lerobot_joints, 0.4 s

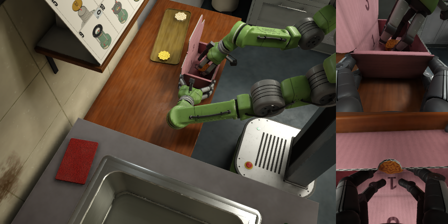R joints -37 -11 43 78 15 -104 -23, 517 39 859, 50 0 -86, 0 100 0, 51, tips 18 -33 147, 18 34 147, -18 21 145, -18 -21 145. L joints 21 6 47 20 113 -129 23, 507 122 848, 1 -95 -31, -100 -1 0, 114, tips 18 65 147, 18 -64 147, -18 -65 148, -18 65 148. Torso joints 706. Base. Camera 342 874 1831, 19 -49 -85, -93 -37 0
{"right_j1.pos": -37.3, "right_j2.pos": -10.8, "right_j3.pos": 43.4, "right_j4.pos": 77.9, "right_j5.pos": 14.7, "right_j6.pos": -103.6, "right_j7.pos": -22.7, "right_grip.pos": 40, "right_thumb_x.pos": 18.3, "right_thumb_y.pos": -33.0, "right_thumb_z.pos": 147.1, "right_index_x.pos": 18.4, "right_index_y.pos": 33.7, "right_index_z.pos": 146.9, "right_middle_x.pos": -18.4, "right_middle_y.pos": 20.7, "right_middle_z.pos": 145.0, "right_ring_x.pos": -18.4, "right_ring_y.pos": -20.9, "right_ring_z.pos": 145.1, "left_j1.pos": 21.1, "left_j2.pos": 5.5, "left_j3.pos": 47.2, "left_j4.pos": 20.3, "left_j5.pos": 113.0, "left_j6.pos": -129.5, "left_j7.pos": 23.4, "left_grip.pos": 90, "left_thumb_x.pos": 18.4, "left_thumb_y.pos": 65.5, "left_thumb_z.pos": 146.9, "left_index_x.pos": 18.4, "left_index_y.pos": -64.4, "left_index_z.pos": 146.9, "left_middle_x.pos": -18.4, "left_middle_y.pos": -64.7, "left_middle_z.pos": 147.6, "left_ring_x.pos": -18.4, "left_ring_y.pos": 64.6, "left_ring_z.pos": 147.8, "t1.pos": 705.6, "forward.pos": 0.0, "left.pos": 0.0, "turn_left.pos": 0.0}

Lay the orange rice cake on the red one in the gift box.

{"right_j1.pos": -37.3, "right_j2.pos": -10.8, "right_j3.pos": 43.4, "right_j4.pos": 77.9, "right_j5.pos": 14.7, "right_j6.pos": -103.6, "right_j7.pos": -22.7, "right_grip.pos": 46, "right_thumb_x.pos": 18.3, "right_thumb_y.pos": -37.4, "right_thumb_z.pos": 147.2, "right_index_x.pos": 18.4, "right_index_y.pos": 38.3, "right_index_z.pos": 147.0, "right_middle_x.pos": -18.4, "right_middle_y.pos": 25.5, "right_middle_z.pos": 145.0, "right_ring_x.pos": -18.4, "right_ring_y.pos": -25.6, "right_ring_z.pos": 145.2, "left_j1.pos": 21.1, "left_j2.pos": 5.5, "left_j3.pos": 47.2, "left_j4.pos": 20.2, "left_j5.pos": 113.0, "left_j6.pos": -129.5, "left_j7.pos": 23.5, "left_grip.pos": 79, "left_thumb_x.pos": 18.4, "left_thumb_y.pos": 41.4, "left_thumb_z.pos": 150.8, "left_index_x.pos": 18.4, "left_index_y.pos": -21.4, "left_index_z.pos": 147.9, "left_middle_x.pos": -18.4, "left_middle_y.pos": -22.7, "left_middle_z.pos": 148.6, "left_ring_x.pos": -18.4, "left_ring_y.pos": 23.3, "left_ring_z.pos": 148.6, "t1.pos": 705.6, "forward.pos": 0.0, "left.pos": 0.0, "turn_left.pos": 0.0}
